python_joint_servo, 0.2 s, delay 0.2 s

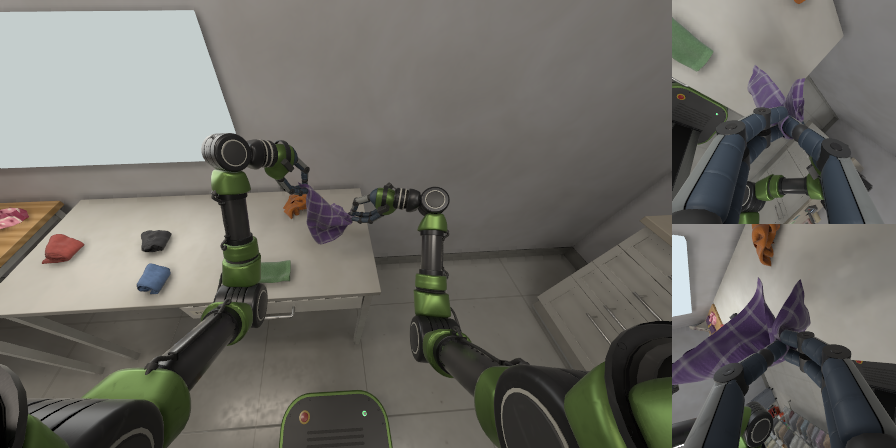R joints 8 22 101 81 -84 124, 627 -92 1056, 23 68 -70, -22 -66 -72, 0, tips 0 -6 145, 12 5 147, -12 6 146. L joints -3 37 114 43 -94 164, 632 65 1173, 23 -37 -90, 61 -66 43, 0, tips 0 5 146, 12 -5 146, -12 -5 148. Torso joints 597. Base. Head -3 49. Camera 113 -4 1600, 66 -3 -75, -5 -100 0
right.servo_j([0.145, 0.384, 1.770, 1.411, -1.461, 2.167])
right.gripper.move(0.000)
right.move_thumb(0.000, -0.006, 0.145)
right.move_index(0.012, 0.005, 0.147)
right.move_middle(-0.012, 0.006, 0.146)
left.servo_j([-0.056, 0.650, 1.991, 0.747, -1.641, 2.857])
left.gripper.move(0.000)
left.move_thumb(0.000, 0.005, 0.146)
left.move_index(0.012, -0.005, 0.146)
left.move_middle(-0.012, -0.005, 0.148)
torso.move(0.597)
base.move(0.000, 0.000, 0.000)
head.move(-0.049, 0.849)

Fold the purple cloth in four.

right.servo_j([0.152, 0.353, 1.771, 1.407, -1.444, 2.139])
right.move_thumb(0.000, 0.006, 0.139)
right.move_index(0.012, -0.006, 0.142)
right.move_middle(-0.012, -0.003, 0.142)
left.servo_j([-0.055, 0.701, 2.013, 0.669, -1.718, 2.846])
left.move_thumb(0.000, -0.011, 0.138)
left.move_index(0.012, 0.005, 0.141)
left.move_middle(-0.012, 0.009, 0.141)
head.move(-0.051, 0.851)
